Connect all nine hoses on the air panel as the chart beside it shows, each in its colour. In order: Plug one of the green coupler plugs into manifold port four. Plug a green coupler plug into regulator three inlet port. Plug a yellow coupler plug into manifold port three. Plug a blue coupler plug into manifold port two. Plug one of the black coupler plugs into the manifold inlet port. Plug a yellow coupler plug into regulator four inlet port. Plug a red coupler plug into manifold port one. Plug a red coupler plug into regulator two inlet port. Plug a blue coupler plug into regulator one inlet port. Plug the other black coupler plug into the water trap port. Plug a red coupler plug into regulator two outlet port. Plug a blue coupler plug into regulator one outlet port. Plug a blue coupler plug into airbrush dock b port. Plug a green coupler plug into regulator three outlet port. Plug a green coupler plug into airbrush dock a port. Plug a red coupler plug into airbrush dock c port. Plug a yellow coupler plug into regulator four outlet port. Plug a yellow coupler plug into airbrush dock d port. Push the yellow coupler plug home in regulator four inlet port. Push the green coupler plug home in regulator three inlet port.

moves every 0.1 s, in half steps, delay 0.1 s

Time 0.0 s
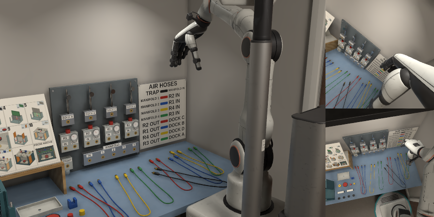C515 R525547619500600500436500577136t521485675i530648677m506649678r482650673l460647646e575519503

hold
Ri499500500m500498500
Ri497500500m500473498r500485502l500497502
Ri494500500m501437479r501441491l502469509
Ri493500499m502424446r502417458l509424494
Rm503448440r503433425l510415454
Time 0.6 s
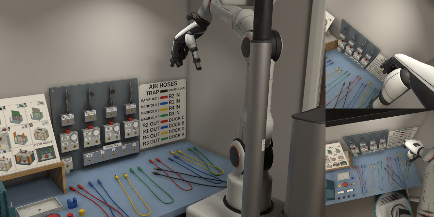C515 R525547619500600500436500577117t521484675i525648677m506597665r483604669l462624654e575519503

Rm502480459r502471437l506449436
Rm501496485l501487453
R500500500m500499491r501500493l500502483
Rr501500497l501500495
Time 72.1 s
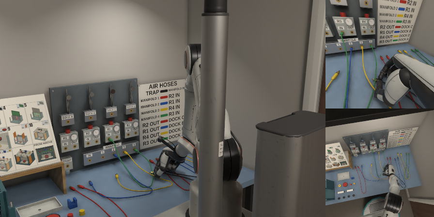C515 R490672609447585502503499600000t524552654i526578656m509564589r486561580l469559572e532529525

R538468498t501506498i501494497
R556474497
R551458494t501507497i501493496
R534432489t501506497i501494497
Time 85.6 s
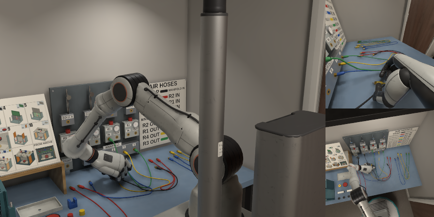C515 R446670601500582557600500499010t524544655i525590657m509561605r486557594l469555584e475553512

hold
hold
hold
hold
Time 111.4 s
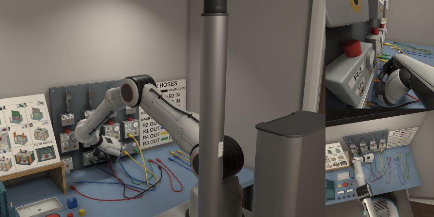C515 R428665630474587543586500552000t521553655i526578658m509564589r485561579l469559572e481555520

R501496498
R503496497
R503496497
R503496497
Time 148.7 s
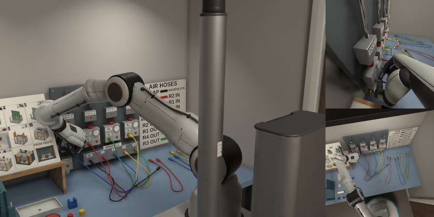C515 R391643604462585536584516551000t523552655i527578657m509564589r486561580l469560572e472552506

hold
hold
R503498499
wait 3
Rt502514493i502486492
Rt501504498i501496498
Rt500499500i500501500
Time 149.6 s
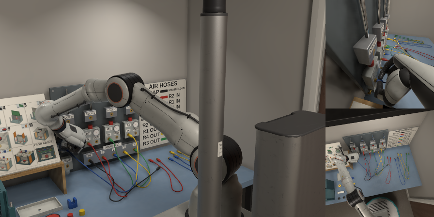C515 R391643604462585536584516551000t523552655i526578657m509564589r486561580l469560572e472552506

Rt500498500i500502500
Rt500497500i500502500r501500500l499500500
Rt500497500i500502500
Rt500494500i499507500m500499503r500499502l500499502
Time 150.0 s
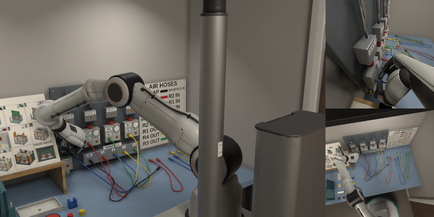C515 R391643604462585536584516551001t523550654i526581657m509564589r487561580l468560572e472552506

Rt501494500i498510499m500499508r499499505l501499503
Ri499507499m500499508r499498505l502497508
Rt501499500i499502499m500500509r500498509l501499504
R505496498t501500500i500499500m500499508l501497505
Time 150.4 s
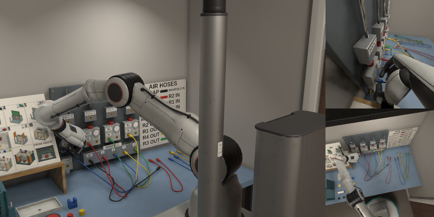C515 R391643604462585536584516551011t523544654i525590657m509563596r486559584l469558576e472552506

R514490489m500499506r500499507l501498504
R524484480m500500503r499500503
R537480477m500500502r500500502l500500502
R549478483r500500501l500501502
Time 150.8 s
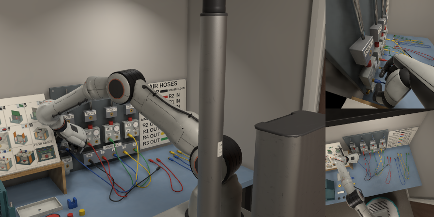C515 R394641601462585536584516552010t524544654i525589657m509562604r486557593l470555583e475544504

R565476496
R583476511
R597486524499506497500
R608496529502512496500
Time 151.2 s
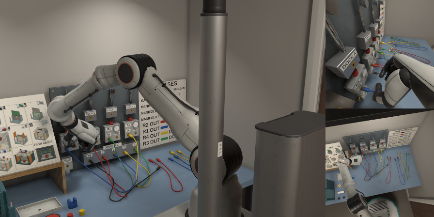C515 R409636601462585537584516551010t524544654i525589657m509561605r486557594l470556584e485533502

R608506529502520496500
R612512529504526495500
R608518529505532494500
R608520529505536494500
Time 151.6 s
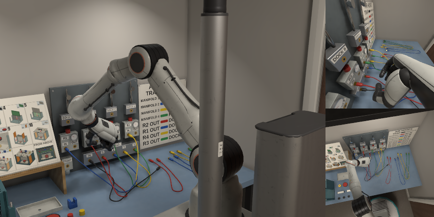C515 R431638606468585543590514540010t524544654i525589657m509561605r486557594l470556584e491529503

R608522529505538494500
R605522530506538492500
R607522531504538491500
R607522531504536491500
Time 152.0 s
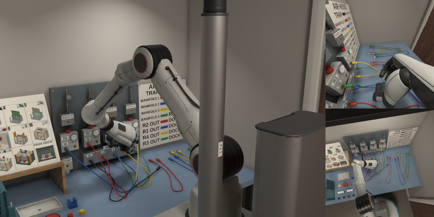C515 R458643613487584553599508511010t524544654i525589657m509561605r486557594l470556584e494532510

R605522530504534491500
R605528530503532493500
R599536529502526495500
R585548525502520495500
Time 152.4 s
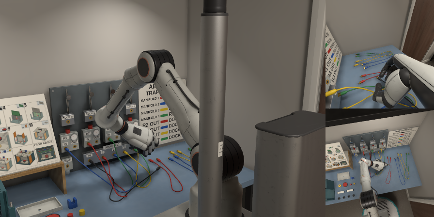C515 R483649620505583556599503487010t524544654i525589657m509561605r486557594l470556584e497537519

R554562518
R523572508
R505566502
R498552499
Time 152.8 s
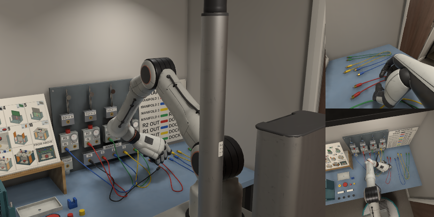C515 R493661623510582556598501481010t524544654i525589657m509561605r486557594l470556584e497543524

R496538498
R498524499500500500500
R501510498
hold
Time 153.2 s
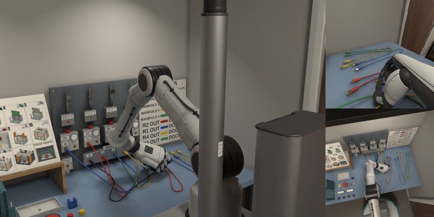C515 R493670623511582556598500481010t524544654i525589657m509561605r486557594l470556584e494549527

hold
hold
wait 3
R499498497
hold
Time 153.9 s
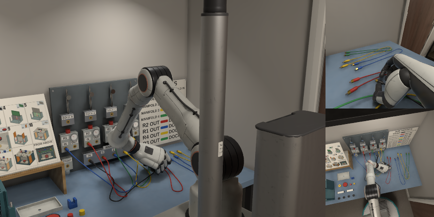C515 R493671623511582556598500481010t524544654i525589657m509561605r486557594l470556584e494549527

hold
R503500499
R506504496500498500500
R510508493
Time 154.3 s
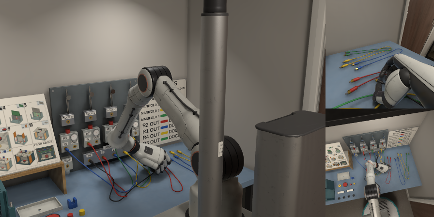C515 R493671623510582556598500481010t524544654i525589657m509561605r486557594l470556584e494549527

R508512493500498500500
R503516497
R501520498
R501518498
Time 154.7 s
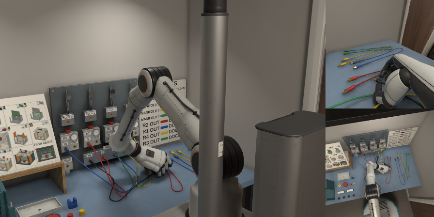C515 R494674622510582556598500482010t524544654i525589657m509561605r486557594l470556584e494550528

R501510498
hold
hold
Rt499505500i500496500
R503504499
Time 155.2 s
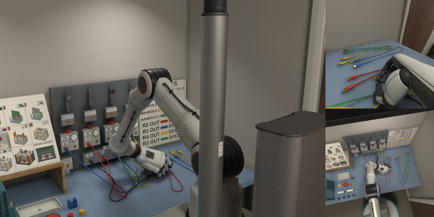C515 R494676622510582556598500482009t525545654i525588656m509561605r486557594l470556584e494551528

R503502499
Rt499503500i500496500
hold
R501502498t500503500i501496500
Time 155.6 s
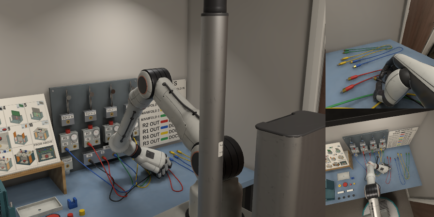C515 R494675622510582556598500482002t525549654i525584656m509561605r486557594l470556584e494551528

R501500498t500503500i501496500
Rt499503500i500496500
R503502499t500501499i500499499
Rt500506497i501494497m500500497r500500497l500500498
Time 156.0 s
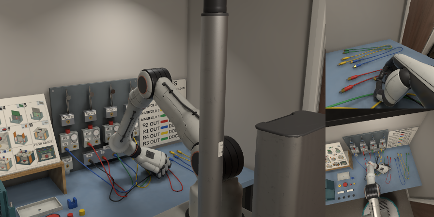C515 R494675622510582556598500482000t525550655i526581657m509561605r486557594l470556584e494551528

Rt501511495i502490495m500499495r500500496l501500496
Rt501512495i502489495r500500496l501501496
Rm500500495r500500496l501501496
Ri502490495m500500495r500500496l501501497
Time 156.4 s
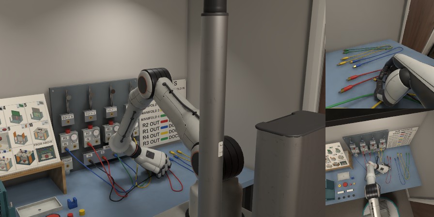C515 R494676622510582556598500482000t525553653i526579656m509561601r486557590l470556580e494551528

Rm500500495r500501496l500501497
Ri501489495m500500496r500501496l500501497
Rm500500496r500501496l500501497
R501494498m500501496r499501496l500501497
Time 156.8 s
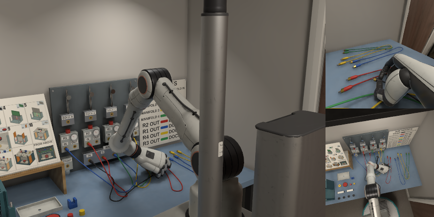C515 R494676622510582556598500482000t524553654i526579656m509561594r486558584l470558576e494551528

R501488498
R500476500502498501500t501510496i502490495m500502498r499501497l500501498
R498464499502496501500t501506498i501494497m500502498r500502498l500501498
R494452499501492503500t501505499i501495498r500502498
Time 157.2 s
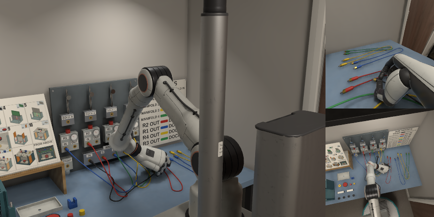C515 R493671622509582557599501484000t524553654i526579656m509563590r486559580l469560573e495547526

R488442501502486505500t501506498i501494497r500502499
R484430502500480509500
R478420501501474512500
R470412499502468516500t501507497i501493497
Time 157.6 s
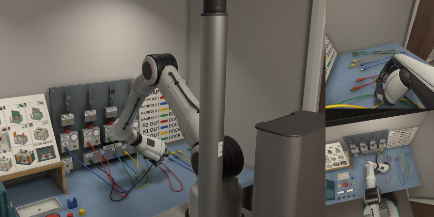C515 R489656623495581558600507499000t524552655i526579657m509564589r486561579l469560572e501534519

R456406496501460518500t501506497i501494497
R440410486498456519500t501507497i501493497
R424422474496454523500t502508496i502492495
R411438464495454522500t502509496i502491495
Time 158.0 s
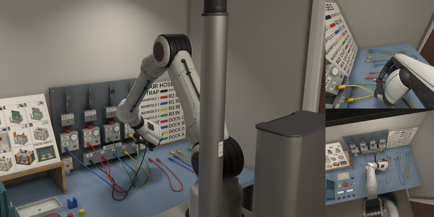C515 R476639621469579553594520526000t524552654i526579657m509564589r486561579l469560572e508522508

R406454455494456519500t502511495i502490494
R403470448493464516500t502512495i502489494
R401486438494474513500
R410512427497484507500
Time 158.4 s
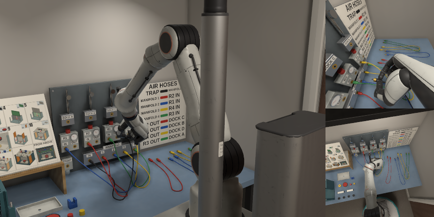C515 R450631609444575536578534552000t524553654i526579657m509564589r486561579l469560572e513515497

R427538419498492504500
R436550412
R439548407t502510496i502490495
R436542412t501506497i500494497
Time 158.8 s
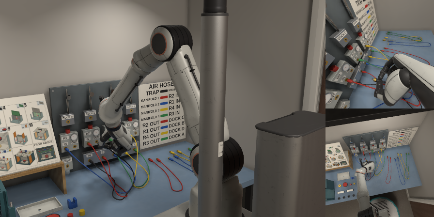C515 R435640591442574534577535554000t524553654i527579657m509564589r486561579l469560572e505516493

R427542419497500501500t501505498i500495498m500501499
R417546450t501506497i500494497
R414552496i501494497
R419556529t502507497i502493496
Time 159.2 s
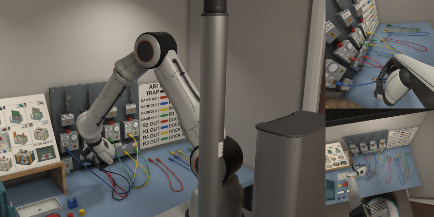C515 R416650581443575534577535554000t524553654i526579657m509565588r486561579l469560572e492524494

R430548543t502508496i502492495m500499501
R442540546t502509496i502491495
R452532544t502511495i502489494
R460526539t502512495i502488494
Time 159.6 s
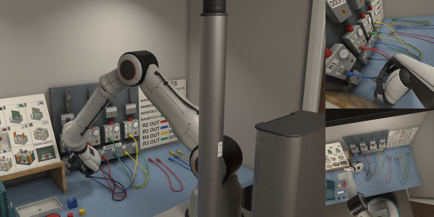C515 R402661590443575533577535554000t524553654i527579657m509564589r486561579l469560572e481537502

R467518534
R476512529
R485504524
R493500516t502511495i501489494
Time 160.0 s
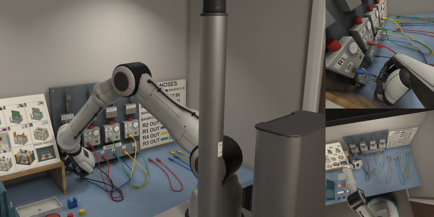C515 R396664596442575533577535554000t524553655i527579657m509564589r486561579l469560572e477544506

Rt501507497i500493497m500501499
Rt501506497i500494497
hold
hold
hold
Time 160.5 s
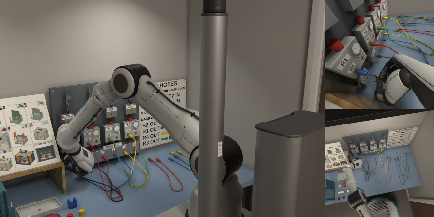C515 R395664597442575533576535554000t524552655i526579657m509565588r486561579l469560572e477545506

R497498507
R492500514498504499500
R492500514
R492500512498504499500m500499501
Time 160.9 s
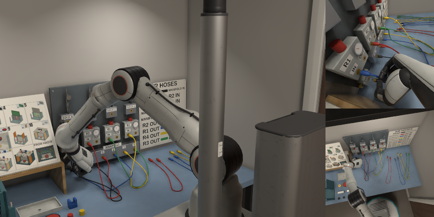C515 R394664600443575533578535552000t524552655i526579657m509565588r486561579l469560572e475547507

R495498511498506499500
R497498507498504499500
R496496505498502499500
R498498505
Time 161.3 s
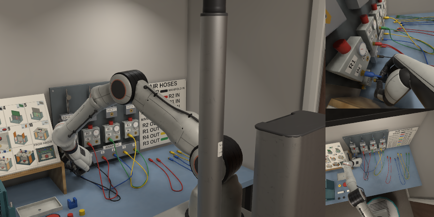C515 R393664601445576534580535549000t524552655i526579657m509564589r486561579l469560572e474550508

R498498505
R499498506
hold
Rt502508497i502492496
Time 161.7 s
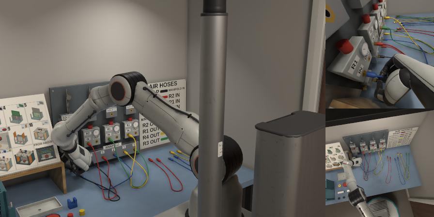C515 R392665602445577534580535549000t523552654i526579657m509564589r486561579l469560572e474551509

Rt502509496i502491495
Rt502510496i502490495
Rt502514494i502487493
Rt503519491i503482490l501499501
R497494501t504520490i504481489
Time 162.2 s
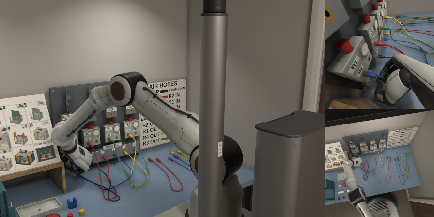C515 R392665602445576534580535549000t523553655i526579657m509564589r486561579l469560572e474551509

hold
R495492502i502480488
hold
R498494505
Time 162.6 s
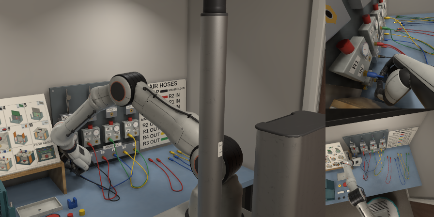C515 R392664602445577534580535549000t523553655i526579657m509564589r486561580l469559573e474552509

R495494506
R494496508
R493496510
R491494511
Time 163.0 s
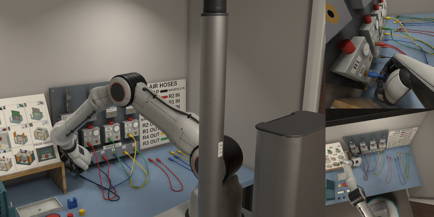C515 R392664603446577534580535549000t523553655i526580657m509564589r486561580l469559573e473552509

R490494513
R490494513
hold
hold
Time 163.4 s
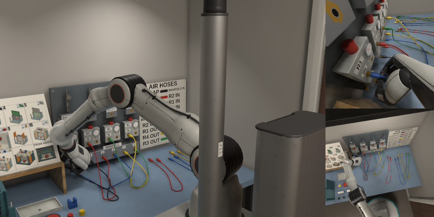C515 R391664604446577534580535549000t522554654i526580657m509564589r486561580l469559573e473554510

hold
R496494505
R497494501
R501494498
